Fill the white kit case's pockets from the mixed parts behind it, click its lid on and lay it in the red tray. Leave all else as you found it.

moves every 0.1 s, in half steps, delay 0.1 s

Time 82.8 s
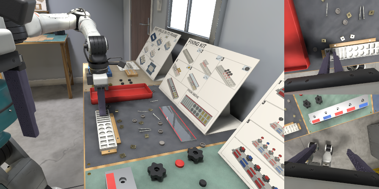C526 R455553302500600500485500401128e427497233 L466600413500600500529500404013e433518479

L500486500
L504474500500502500500
L522472500500516500500
L546476502500532500500
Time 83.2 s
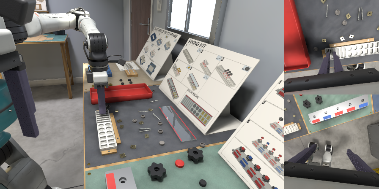C526 R455553302500600500485500401128e427497233 L467596413500600500527500404013e433517478

L567484502501546502500
L582488503500558500500e540484476
L595494502500568500500
L604500503500572500500
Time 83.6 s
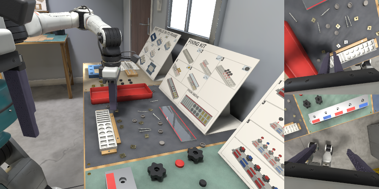C526 R455553302500600500485500401128e427497233 L483592413500600500489500401013e442515473

L606506503500574500500
L604510503499576498500
L598516504499572498500
L589522505499564498500
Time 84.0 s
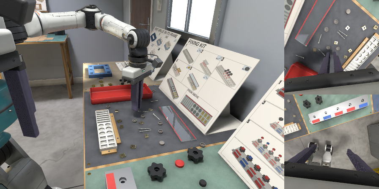C526 R455553302500600500485500401128e427497233 L505594413499600500438499422013e454516463

L574526502499552498500
L556526502501540497500
L530518501500522496500
L511506500
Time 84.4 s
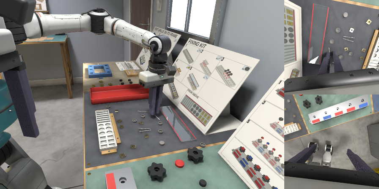C526 R455553302500600500485500401128e427497233 L520599414499600500414499448013e460518456

L500500500499502498500
hold
hold
L500508500500498500500
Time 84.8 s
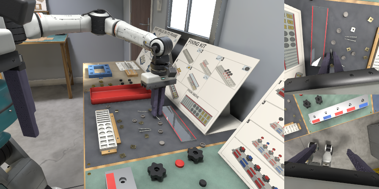C526 R455553302500600500485500401128e427497233 L520599414500600500414500450013e460518456

L500516500500496500500
L500518500
L500512500500500500487
L502506499
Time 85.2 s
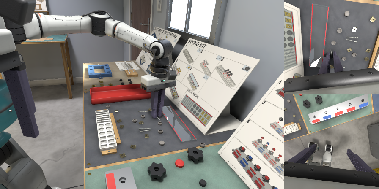C526 R455553302500600500485500401128e427497233 L520602414500600500414500448013e460520456

hold
hold
L500498500
L500486500e499484498
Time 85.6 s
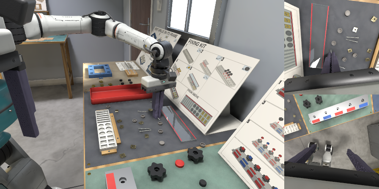C526 R455553302500600500485500401128e427497233 L521603413500600500414500449002e460520455

L496474500500502500500e499484503
L477470496500520500500e487484516
L456474495500544500500
L434474495500564500500
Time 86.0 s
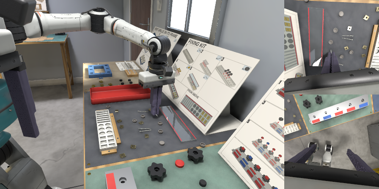C526 R455553302500600500485500401128e427497233 L516597413501600500407501463002e457516459

L419480494501580502500
L407486492501592502500
L398490490501598502500
L396496490501602502500
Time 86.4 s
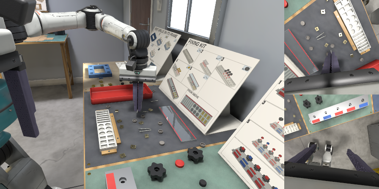C526 R455553302500600500485500401128e427497233 L496593412501600500404501529002e447515469

L398500490500602504500
L403508492500594504500e462500525
L412512493501586502500
L429518493501572502500
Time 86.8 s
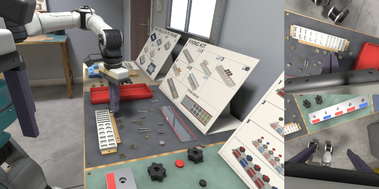C526 R455553302500600500485500401128e427497233 L475594410501600500448500585002e439516475

L445522495499554503500
L469514497499528503500
L491504499500508500500
L500500500
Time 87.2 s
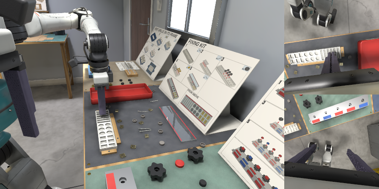C526 R455553302500600500485500401128e427497233 L467597409500600500471500596002e436518477

hold
hold
L500506500500500500500
L500512500
L501512502
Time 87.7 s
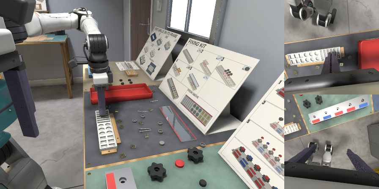C526 R455553302500600500485500401128e427497233 L467599409500600500471500596002e436518477

L500508500500500500511
L500504500
hold
hold
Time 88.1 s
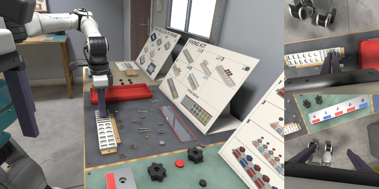C526 R455553302500600500485500401128e427497233 L467600409500600500471500596013e436518477

L502498499
L502486499
L504474500
L520472507500504500500
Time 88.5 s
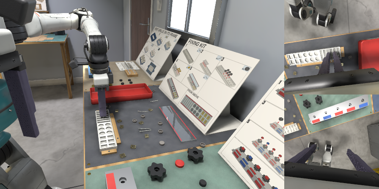C526 R455553302500600500485500401128e427497233 L468597409500600500471500596013e436518477

L542476516500508500500
L564484523500510500500
L576492527501512502500
L587500531500514500500e524490484
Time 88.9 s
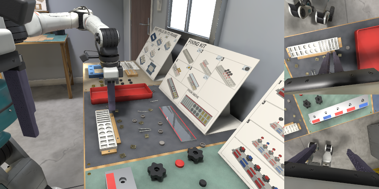C526 R455553302500600500485500401128e427497233 L478593413500600500477500597013e437517476

L592506534500516500500
L591512532502516499500
L583520528501514497500
L569526525499512498500
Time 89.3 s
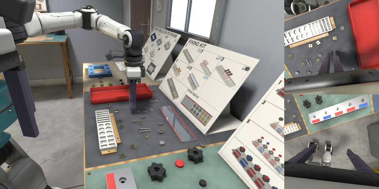C526 R455553302500600500485500401128e427497233 L498595420499600500488500599013e444516471

L552526519499508498500
L529518508501504497500
hold
L500500500
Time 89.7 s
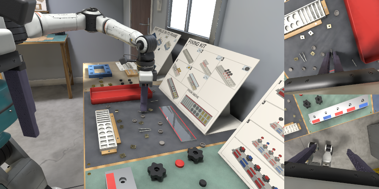C526 R455553302500600500485500401128e427497233 L507599423499600500494500600013e449517467

hold
L500502500
L500508500
L500514500
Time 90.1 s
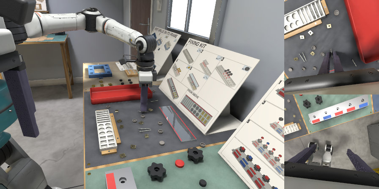C526 R455553302500600500485500401128e427497233 L507600423500600500494500600013e449518468

L501516502
L501512502500500500487
L500506500
hold
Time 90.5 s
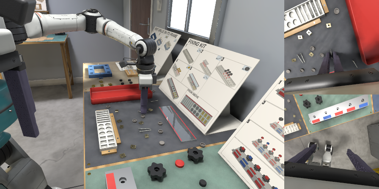C526 R455553302500600500485500401128e427497233 L507602423500600500494500600013e449518467

hold
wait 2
L500498500
L500488500
L500476500500496500500
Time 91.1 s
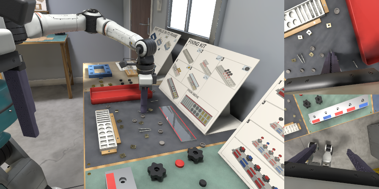C526 R455553302500600500485500401128e427497233 L507602423500600500494500600002e449518467

L492476497500482500500
L485482493500466500500
L479486491500450500500
L477486490500438500500
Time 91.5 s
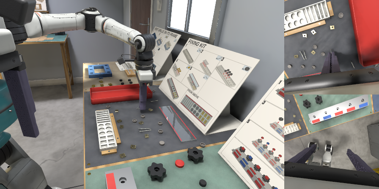C526 R455553302500600500485500401128e427497233 L505597422500600500475500597002e447517469

L472488487500428500500e488488509
L468490484498420501500
L464492484498412501500
L462494484499406503500
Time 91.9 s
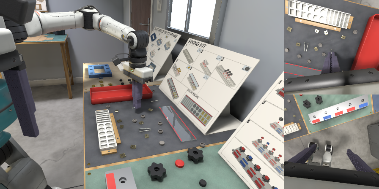C526 R455553302500600500485500401128e427497233 L500595419501600500433500574002e445515470

L461494483501402502500
L459496481501398502500
L458496480500394500500e486494509
L459498481500394500500
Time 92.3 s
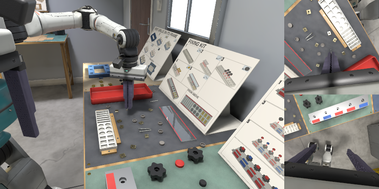C526 R455553302500600500485500401128e427497233 L490594415500600500400500500002e442515473

L459498481500394500500
L457502482498394501500
L459504481498398501500
L463504482500402500500e498500501
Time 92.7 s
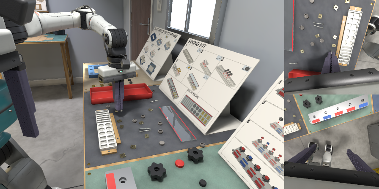C526 R455553302500600500485500401128e427497233 L480594411500600500430500428002e440516474

L464504484501408502500e501496497
L466506485501416502500e499500503
L472508487500424500500e497504503
L474510488500432500500e500502500
